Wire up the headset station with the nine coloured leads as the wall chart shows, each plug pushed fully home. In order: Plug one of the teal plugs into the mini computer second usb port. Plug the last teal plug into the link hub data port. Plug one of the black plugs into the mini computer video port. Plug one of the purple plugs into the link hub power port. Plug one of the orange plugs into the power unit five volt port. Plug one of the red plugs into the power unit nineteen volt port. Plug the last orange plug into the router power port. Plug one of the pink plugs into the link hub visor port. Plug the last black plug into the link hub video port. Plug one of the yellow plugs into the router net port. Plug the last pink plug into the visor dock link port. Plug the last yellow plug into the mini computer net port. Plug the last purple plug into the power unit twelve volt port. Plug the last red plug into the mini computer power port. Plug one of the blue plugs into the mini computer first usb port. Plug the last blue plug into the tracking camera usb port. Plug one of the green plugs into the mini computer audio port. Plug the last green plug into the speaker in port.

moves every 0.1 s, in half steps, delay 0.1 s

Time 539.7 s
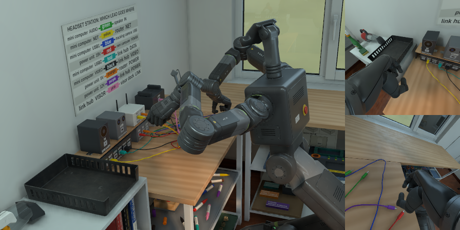C523 R549705736489598517580498560006t518531606i518562608m506543574r490540566l479539560e581626760 L476662622482591537590500544006t517469607i518438608m506457574r490460566l478461560e510638539

R506548446481474489500
R507546458487482491500
R504538472492490495500
R503524486
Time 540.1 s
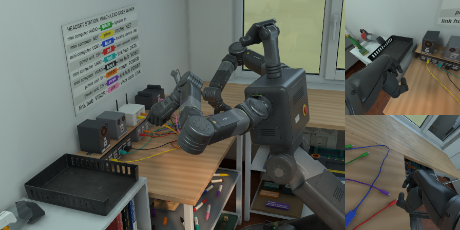C523 R550714726496600505571500571006t518531606i518562608m506543574r490540566l479539560e575633758 L476662622482591537590500544006t517469607i518438608m506457574r490460566l478461560e510638539

hold
hold
hold
R491504511
R478510522
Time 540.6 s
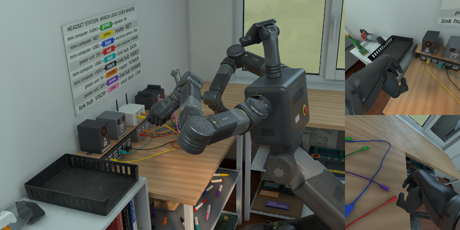C523 R550716725496600504570500572006t518531606i518562608m506543574r490540566l479539560e575634758 L476662622482591537590500544006t517469607i518438608m506457574r490460566l478461560e510638540

R468518532
R461522535
R461530535
R466534532
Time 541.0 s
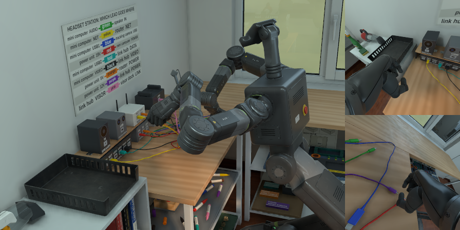C523 R543720731496600504570500571006t518531606i518562608m506543574r490540566l479539560e574637758 L476662622482591537590500544006t517469607i518438608m506457574r490460566l478461560e510638539

R476532522
R485526513e488512493
R496522506
R500520502
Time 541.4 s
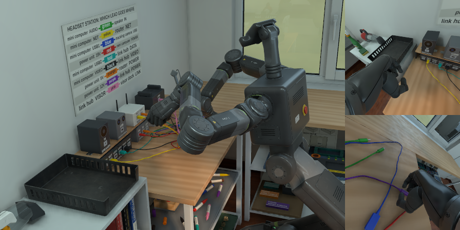C523 R538727735496600504570500571006t518531606i518562608m506543574r490540566l479539560e572640757 L476662622482591537590500544006t517469607i518438608m506457574r490460566l478461560e510638539

R502516502
R502510500
R502504500
hold
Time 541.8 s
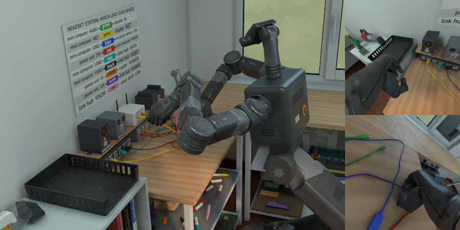C523 R538730735496600504570500571006t518531606i518562608m506543574r490540566l479539560e571642757 L476662622482591537590500544006t517469607i518438608m506457574r490460566l478461560e510638540

hold
Rt499502500i500497500
Rt500505500i501495500
hold
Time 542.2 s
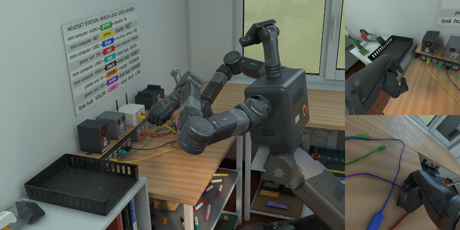C523 R538730735496600504570500571004t517533606i518560608m506543574r490540566l479539560e571642757 L476662622482591537590500544006t517469607i518438608m506457574r490460566l478461560e510638540

Ri500495500
Ri500495500
Rt500501500i501495500
Rt500502500i500499500
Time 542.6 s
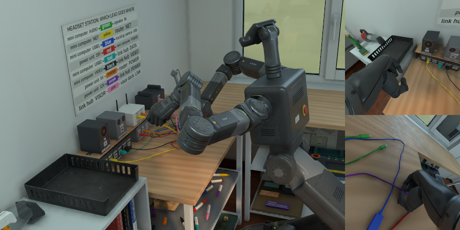C523 R538730735496600504570500571000t518536606i519555608m507543574r490540566l479539560e571642757 L476662622482591537590500544006t517469607i518438608m506457574r490460566l478461560e510638540

Rt500504498i501495497
Rt502515490i503485489m500500497r500500498l500500498
Rt504526481i506475480r500500497
Rt504527479i506475478m500500497l501500497
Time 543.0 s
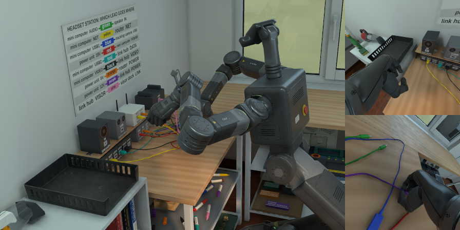C523 R538730735496600504570500571000t518538605i519552606m507543572r490540564l479539558e571642757 L476662622482591537590500544006t517469607i518438608m506457574r490460566l478461560e510638540

Rm500500497r500500497l501501497
Ri506475479m500500497r500500497
Rt505526480m500500497l500500498
Rm500500497r500500497l500500498
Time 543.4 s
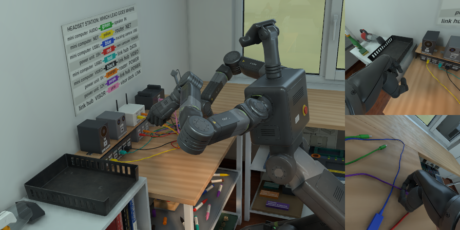C523 R538730735496600504570500571000t517540605i519553607m507543568r490540561l479540555e571642757 L476662622482591537590500544006t517469607i518438608m506457574r490460566l478461560e510638540

Rt505527479i507474477m500500497l500500498
R502496500
R502494500m500500497r500501498l500501498
R502492502500508500500
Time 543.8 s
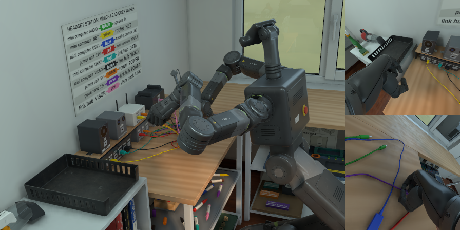C523 R538730735496600504570500571000t517540605i519553608m507543566r490540559l479540553e571642757 L476662622482591537590500544006t517469607i518438608m506457574r490460566l478461560e510638540

R504494502500522500500t505524482i506475480m500501498
R504496504500534500500t504521484i505477482r499501499l500501499
R504500504500538500500t504519487i505479485m500501500l500501500
R504498504500538500500t503517489i504481487m500500501r500501500
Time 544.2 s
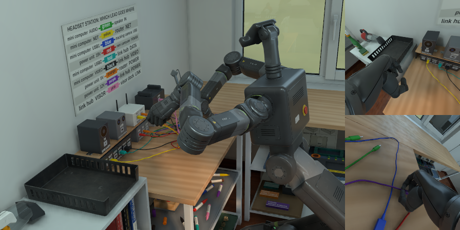C523 R538729736497600505582500557000t517540606i519552608m507544563r490542557l478541552e572643757 L476662622482591537590500544006t517469607i518438608m506457574r490460566l478461560e510638540

R504498502500538500500t503515491i504484489m500500502r500500501l501499501
R504498502500538500500t502513493i503486491m500500503r500500502l501499502
R504500504500538500500
R504498504500538502500t502510495i503489493m500500503r500500502l500500502
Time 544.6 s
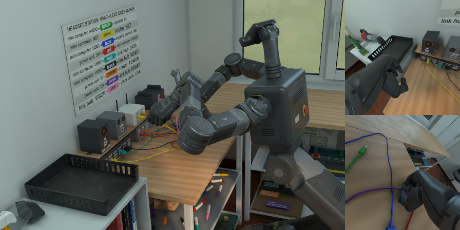C523 R539729736498600506593500536000t517539606i519552609m507544566r490542558l479541553e572644758 L476662622482591537590500544006t517469607i518438608m506457574r490460566l478461560e510638540

R504498504500538502500t502507497i502492495r500500502
R504498504500538500500t501504498i501494497m500499503r500499502l500499502
R504498504500538500500i501494496r500499502
R502498504500538500500m500500502r500499502l501499502
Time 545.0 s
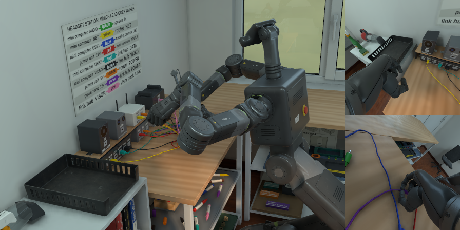C523 R539729737500600506599500511000t517538607i520552609m507544569r490541561l478540555e574646759 L476662622482591537590500544006t517469607i518438608m506457574r490460566l478461560e510638539

R502498504500538500500
R504500504500538500500e510502507
R506498504500538502500
R504500502500530502500
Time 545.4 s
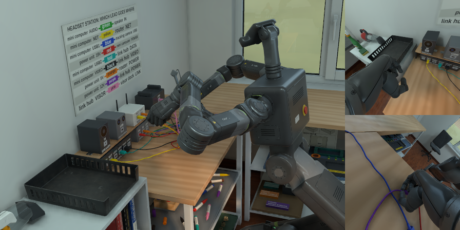C523 R539729738501600506598500481000t517537607i519552609m507544570r490540562l479539557e576647761 L476662622482591537590500544006t517469607i518438608m506457574r490460566l478461560e510638539

R502502500
R502506500500504500500t501505498i501496497m499500501r500500501l500500501
Rt501500499i500502498m499500502r500500502l500500502
Rt501496499i499508499
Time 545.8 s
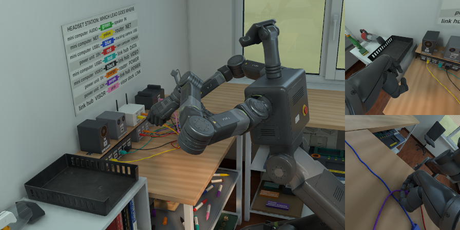C523 R539730738501600506597500474000t517537606i519553608m506544571r490540563l479539557e577648761 L476662622482591537590500544006t517469607i518438608m506457574r490460566l478461560e510638539

Rt501494500i499510499m500500502r500500502l500500502
Rt500494500i498509500m500500502r500500502
Ri499504501
Rt500499500m500500502
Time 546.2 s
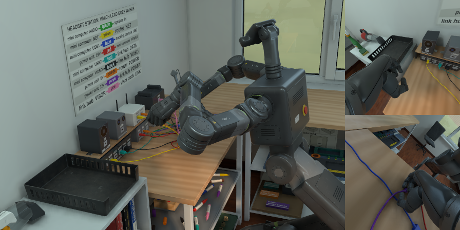C523 R539730738501600506597500474007t517531606i518563608m506544573r490540566l478539559e577648761 L476662622482591537590500544006t517469607i518438608m506457574r490460566l478461560e510638539

Rm500500501
R502492500
R502480500i500499499
R502476500
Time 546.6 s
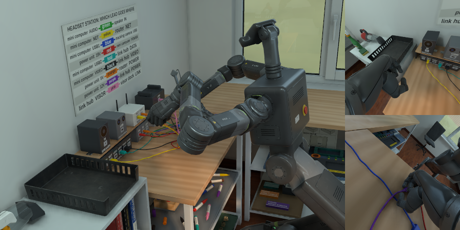C523 R539729738501600506597500475007t517531606i518563608m506544574r490540566l478539559e577648762 L476662622482591537590500544006t517469607i518438608m506457574r490460566l478461560e510638539

R502482500
hold
hold
hold
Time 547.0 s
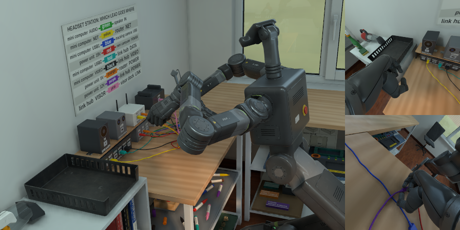C523 R539726738501600506597500475007t517531606i518563607m506544574r490540566l478539559e578646762 L476662622482591537590500544006t517469607i518438608m506457574r490460566l478461560e510638539

hold
hold
hold
hold
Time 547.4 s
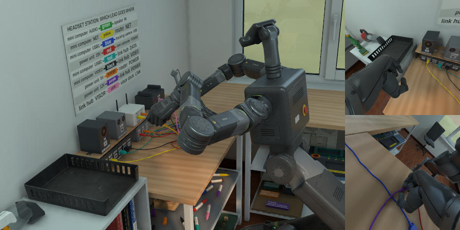C523 R539727738501600506597500475007t517531606i518563607m506544574r490540566l478539559e577646762 L476662622482591537590500544006t517469607i518438608m506457574r490460566l478461560e510638539

hold
hold
hold
hold
